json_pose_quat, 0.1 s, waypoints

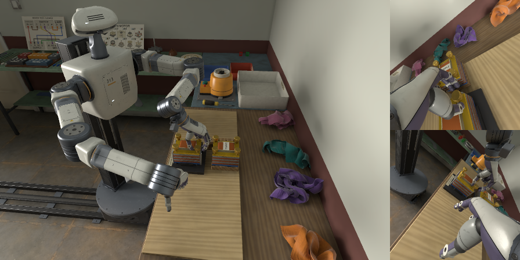R 627 -298 141, 0 0 -100, -41 91 1, 96, tips 15 -10 123, 24 103 125, 6 105 125, -10 40 66, -21 39 60. L 582 -44 134, 1 -1 -100, -84 -55 0, 35, tips 15 -22 124, 24 -72 125, 6 -72 125, -10 -41 66, -21 -39 59. Base. Camera 963 -698 807, -41 68 -61, 86 50 -2
{"right": {"position": [0.627, -0.298, 0.141], "rotation": [0.001, 0.208, -0.978, -0.003], "gripper": 0.096, "thumb": [0.015, -0.010, 0.123], "index": [0.024, 0.103, 0.125], "middle": [0.006, 0.105, 0.125], "ring": [-0.010, 0.040, 0.066], "little": [-0.021, 0.039, 0.060]}, "left": {"position": [0.582, -0.044, 0.134], "rotation": [0.003, 0.880, -0.475, 0.007], "gripper": 0.035, "thumb": [0.015, -0.022, 0.124], "index": [0.024, -0.072, 0.125], "middle": [0.006, -0.072, 0.125], "ring": [-0.010, -0.041, 0.066], "little": [-0.021, -0.039, 0.059]}, "base": [0.000, 0.000, 0.000]}

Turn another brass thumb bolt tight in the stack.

{"right": {"position": [0.628, -0.298, 0.142], "rotation": [0.000, 0.207, -0.978, -0.003], "index": [0.024, 0.104, 0.125], "middle": [0.006, 0.104, 0.125]}, "left": {"position": [0.581, -0.044, 0.134], "rotation": [0.000, 0.989, -0.145, 0.004], "gripper": 0.031, "thumb": [0.015, -0.025, 0.124], "index": [0.024, -0.068, 0.125], "middle": [0.006, -0.069, 0.125]}, "base": [0.000, 0.000, 0.001]}
